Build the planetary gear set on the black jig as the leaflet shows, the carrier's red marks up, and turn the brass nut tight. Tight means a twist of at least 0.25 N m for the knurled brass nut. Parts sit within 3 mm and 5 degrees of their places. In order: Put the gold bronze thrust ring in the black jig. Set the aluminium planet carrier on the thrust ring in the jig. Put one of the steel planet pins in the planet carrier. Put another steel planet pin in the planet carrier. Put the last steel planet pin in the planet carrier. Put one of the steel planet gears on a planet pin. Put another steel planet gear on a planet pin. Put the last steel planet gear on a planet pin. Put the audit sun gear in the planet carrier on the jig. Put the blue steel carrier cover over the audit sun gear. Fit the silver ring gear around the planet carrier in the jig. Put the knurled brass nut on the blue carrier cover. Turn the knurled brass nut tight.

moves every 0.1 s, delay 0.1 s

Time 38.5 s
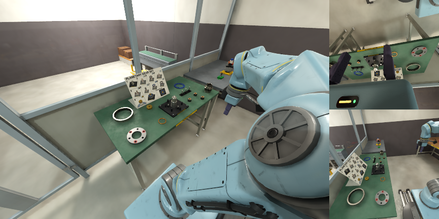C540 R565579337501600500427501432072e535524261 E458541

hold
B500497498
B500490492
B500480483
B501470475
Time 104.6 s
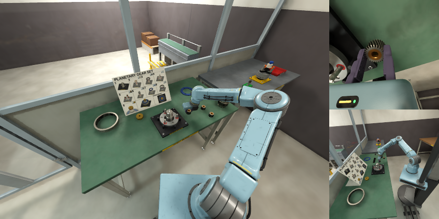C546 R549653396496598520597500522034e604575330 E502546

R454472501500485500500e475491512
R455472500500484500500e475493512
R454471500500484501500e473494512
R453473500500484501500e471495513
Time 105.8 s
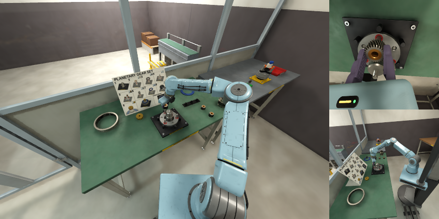C546 R503638397486598515572500570034e579576345 E502546

hold
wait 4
R501499499
hold
hold
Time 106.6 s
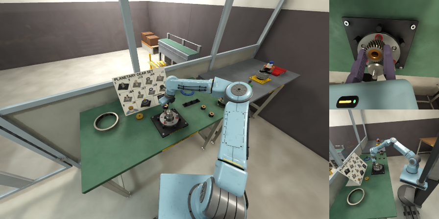C546 R503638396486598515572500570034e579576345 E502546

hold
R499505500
R498509500500499501500
R498511499
R500511499500500500500
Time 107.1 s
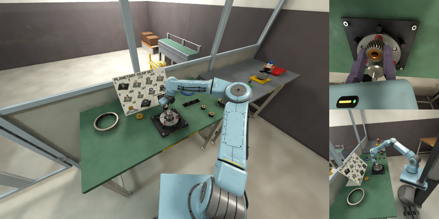C546 R503640396485598515572500570034e579577346 E502546

R500516500
R500520500
R500519500e502514505
R500514500
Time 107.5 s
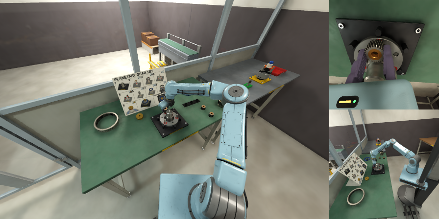C546 R503647396485598515572500570034e579581347 E502546

R500507500
hold
hold
R500501500500500500510
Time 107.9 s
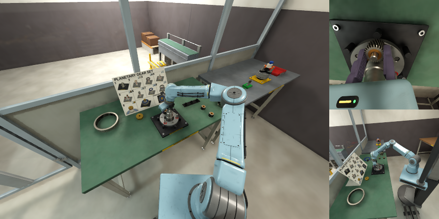C546 R503651396485598515572500570034e580584348 E502546

R501501501500500500508
hold
hold
hold
